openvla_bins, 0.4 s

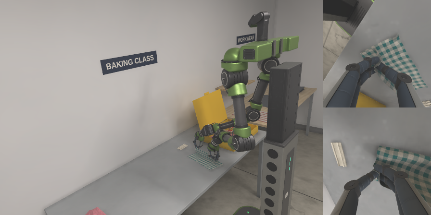R 308 347 1890, -14 87 48, 73 42 -54, 0, tips 0 -3 145, 12 2 147, -12 6 147. L 420 402 1699, 21 86 47, -97 13 21, 0, tips 0 5 145, 12 -3 147, -12 -2 147. Base. Camera 1040, -10 -94 -32

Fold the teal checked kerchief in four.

119 148 129 128 128 128 0 128 128 128 128 128 128 128 128 128 120 148 128 128 128 128 1 128 128 128 128 128 128 128 128 128 128 128 128
